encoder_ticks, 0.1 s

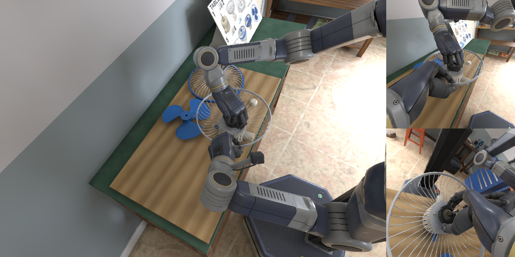R joints 3 51 -52 59 72 -111 -112, 417 -13 125, 0 0 -100, -93 36 0, 52, tips 15 11 124, 24 78 126, 6 78 126, -10 40 66, -21 39 60. L joints 4 0 13 105 59 -98 -34, 356 94 149, -27 -54 -80, -76 63 -17, 0, tips 18 -40 124, 19 -52 125, 7 -45 63, -10 -43 56, -22 -41 51. Torso joints 671. Base. Camera 270 417 757, 34 -44 -83, -87 -48 -10
2085,2624,1461,2719,2864,782,777,52,15,11,124,24,78,126,6,78,126,-10,40,66,-21,39,60,2092,2043,2193,3244,2715,937,1656,0,18,-40,124,19,-52,125,7,-45,63,-10,-43,56,-22,-41,51,671,0,0,2048

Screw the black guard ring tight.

2137,2565,1500,2798,2840,838,933,34,16,28,122,23,70,125,6,73,124,-10,40,63,-21,39,58,2092,2042,2193,3244,2715,937,1656,0,21,-53,119,20,-38,119,7,-45,62,-11,-44,55,-21,-41,51,671,0,0,2048
